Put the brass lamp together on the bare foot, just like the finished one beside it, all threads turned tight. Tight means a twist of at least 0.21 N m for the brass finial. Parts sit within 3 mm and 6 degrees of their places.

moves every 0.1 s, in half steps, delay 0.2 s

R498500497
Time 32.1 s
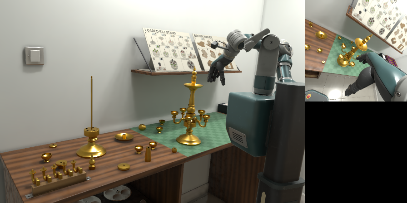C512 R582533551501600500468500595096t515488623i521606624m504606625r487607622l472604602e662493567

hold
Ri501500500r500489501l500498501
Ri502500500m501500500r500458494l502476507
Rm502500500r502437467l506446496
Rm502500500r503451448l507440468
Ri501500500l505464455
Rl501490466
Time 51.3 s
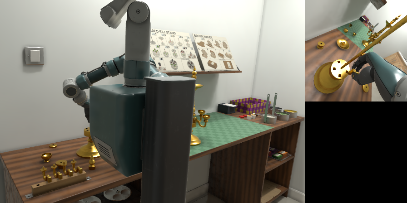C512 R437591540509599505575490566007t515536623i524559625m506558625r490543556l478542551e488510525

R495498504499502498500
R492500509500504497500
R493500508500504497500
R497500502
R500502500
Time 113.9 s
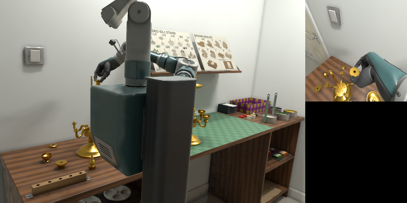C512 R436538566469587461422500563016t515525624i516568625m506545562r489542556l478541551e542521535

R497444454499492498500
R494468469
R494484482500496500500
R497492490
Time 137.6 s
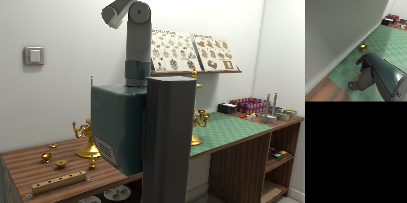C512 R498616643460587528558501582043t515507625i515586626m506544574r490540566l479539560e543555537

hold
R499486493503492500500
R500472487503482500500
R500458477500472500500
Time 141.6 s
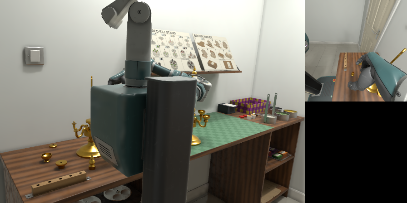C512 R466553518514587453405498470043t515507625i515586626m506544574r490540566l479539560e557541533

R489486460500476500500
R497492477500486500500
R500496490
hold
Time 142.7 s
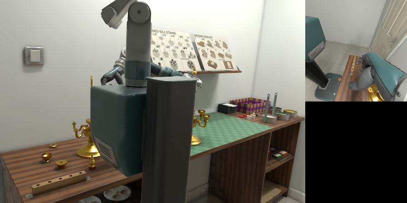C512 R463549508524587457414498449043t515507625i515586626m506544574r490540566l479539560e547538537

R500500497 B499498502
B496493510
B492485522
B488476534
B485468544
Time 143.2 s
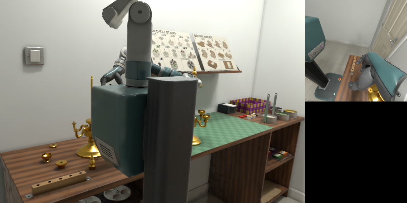C512 R463549508525587457415499448043t515507625i515586626m506544574r490540566l479539560e547538537

B482462553
B480457561
B478453567
B477450572
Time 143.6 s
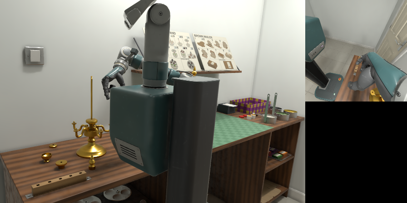C512 R467549506530587461423498437043t515507625i515586626m506544574r490540566l479539560e546538545

B476449574
B477448575
B477449573
B478451570
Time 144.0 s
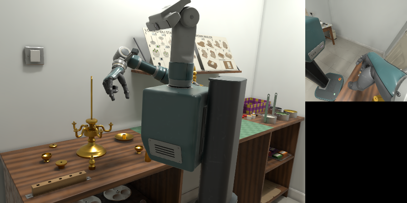C512 R471549504537587468438498422043t515507625i515586626m506544574r490540566l479539560e540538558

B479455565
B481459558
B483465549
B486473540
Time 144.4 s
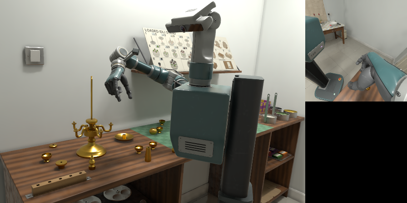C512 R476549503543587477455498411043t515507625i515586626m506544574r490540566l479539560e531538570

B490480530
B494488518
hold
hold
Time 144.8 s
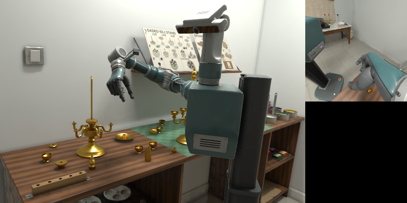C512 R479549502545587481465498406043t515507625i515586626m506544574r490540566l479539560e525538576

hold
hold
hold
hold
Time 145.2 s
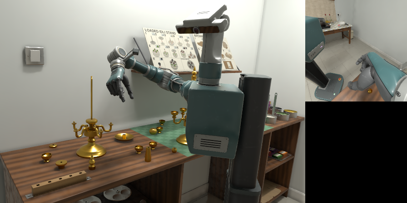C512 R478549502545587482465499406043t515507625i515586626m506544574r490540566l479539560e525538577

hold
hold
R506514521500490500500
R509532547500480500500
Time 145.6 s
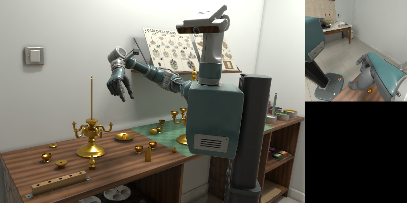C512 R479549502545587482465498406043t515507625i515586626m506544574r490540566l479539560e525538577

R506556566500472500500
R501572573501468502500
R499580577503468500500
R502580577503468500500e507522502
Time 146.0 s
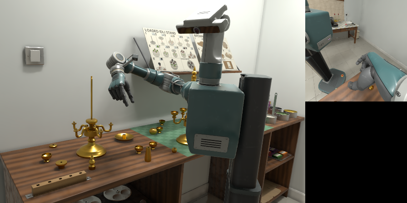C512 R480558513548587488480498402043t515507625i515586626m506544574r490540566l479539560e527542578

R503578579502468499500e503518500
R505574580500468500500
R504572583501470502500
R507570586501470502500e499516498
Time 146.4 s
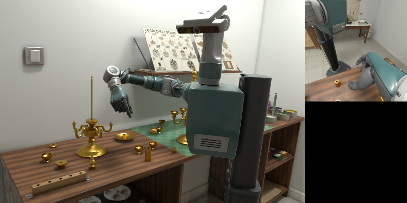C512 R480575531550587500503499400043t515507625i515586626m506544574r490540566l479539560e528547578

R508566588503470500500e500490500
R511562588503470500500e496464501
R514556593502472503500
R517552596502472503500
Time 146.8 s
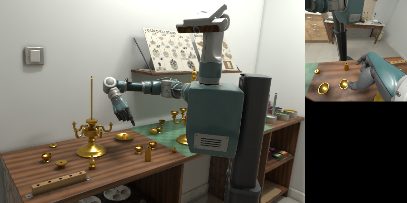C512 R482590550549587511524498403043t515507625i515586626m506544574r490540566l479539560e529549578

R521550598501472502500
R524544598503470500500
R528540600503470500500
R531534601501472502500
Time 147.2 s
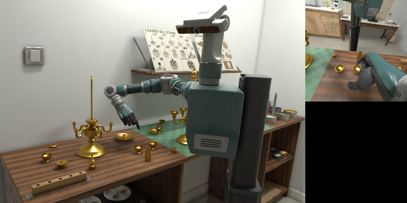C512 R486601572545587520543499410043t515507625i515586626m506544574r490540566l479539560e528543578

R533530601501472502500e498490497
R536526601501472502500e499494498
R539520602501472502500e506502501
R543518601503472500500
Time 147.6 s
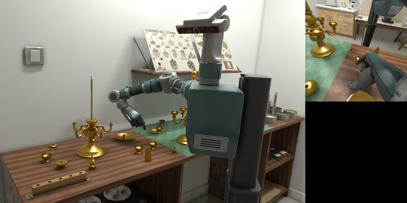C512 R492608594540587529560499420043t515507625i515586626m506544574r490540566l479539560e528541578

R548518597503472500500
R546518588502472503500
R537518563501478502500
R524516537503484500500
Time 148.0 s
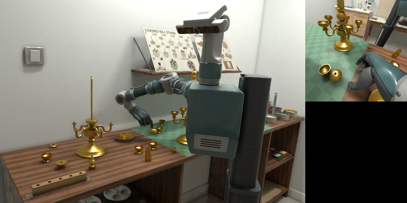C512 R501612616534587536574499433043t515507625i515586626m506544574r490540566l479539560e530542579

R511512517503490500500
R505506503501494502500
R503502498
hold
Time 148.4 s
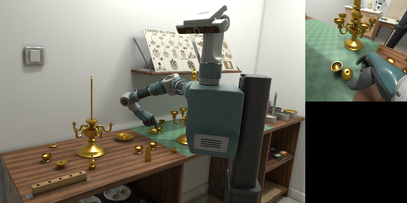C512 R505615624530587540581500441043t515507625i515586626m506544574r490540566l479539560e533543580

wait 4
R502498496
hold
R502496496
hold
hold
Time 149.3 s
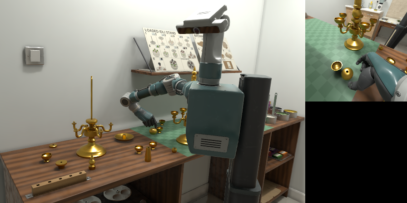C512 R506616624529587540581500442043t515507625i515586626m506544574r490540566l479539560e533543580

R512504509
R522510521
R525520526
R522528521t500501500i500499500e485516497
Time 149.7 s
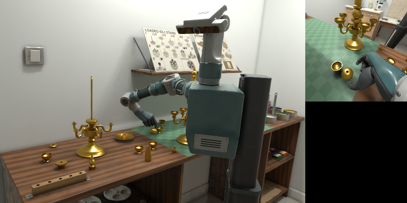C512 R506616624529587540581500442043t515507625i515586626m506544574r490540566l479539560e534543580

R511534511t500503500i500497500e478514492
R504532502e478516492
R502522496e486520495
R502512496t500511499i501489499m500500499r500500499l500501498e493512495
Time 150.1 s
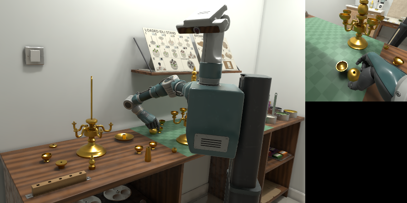C512 R510622629529587540581500442041t515508625i515585626m506544574r490540566l479539560e532546580

R503504498t500501500i500499500m500500501r500500501l500501500
Rt500499500i500502500r500500501
R502498496t500496500i500504500l500500501
Rt500502500i500496500
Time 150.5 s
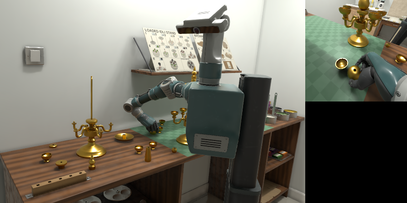C512 R510625630529587541581500442032t515514624i515579625m506544574r490540565l479539559e531548579

Rt500505500
Ri500495500
Rt500505500i500499500
Rt500509499i501489499m500500499r500500499l500500499
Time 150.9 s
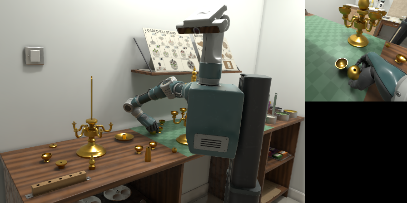C512 R510625629529587540581500442033t515514625i515579626m506544575r490540566l479539560e531548579

Rt501520497i502479496m500500497r500500497l500500497
R503496498t502528493i503470492l501500497
R503486498t502528493m500500497r500500497
R502474496t503530492i505470491m500500497r500500497l501501498
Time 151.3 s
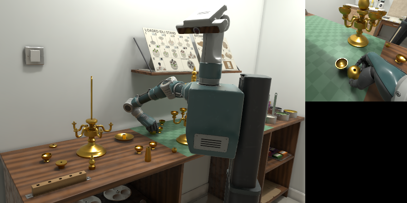C512 R510625629529587540581500442029t515516625i515576626m506544573r490540564l478540558e531548579

R502460496m500500497r500500497l500500498
R501452494i504470491m500500497r500500497l500500498
R502456496m500500497r500500497l500500498
R502468496
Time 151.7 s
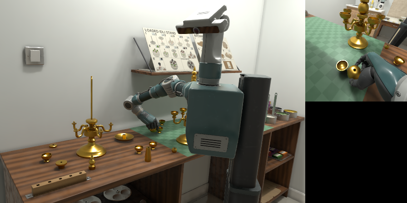C512 R510620630529587540581500442028t514517624i517576626m506544569r490540561l479540555e533546580

R502480496m500500497r500501498l500501498
R502488496
R502492496m500500497r500501498l500501498
hold
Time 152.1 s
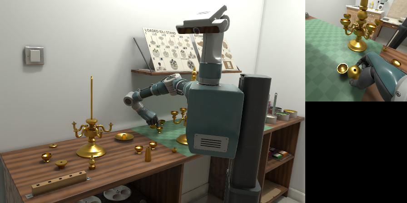C512 R510615629529587540581500442028t514517624i514576625m506544565r490540558l478541553e535543580

R502494496
Rm500501499r499502499
R502494496500502500500
R499488493500510500500
R497484487500518500500
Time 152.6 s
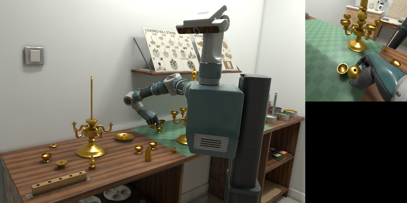C512 R510615629529587540581500442029t514517624i514576625m506545563r490542556l478541551e535543581

R489484470500528500500
R482486448500534500500
R472492423500536500500
R469498405500534500500e492498499
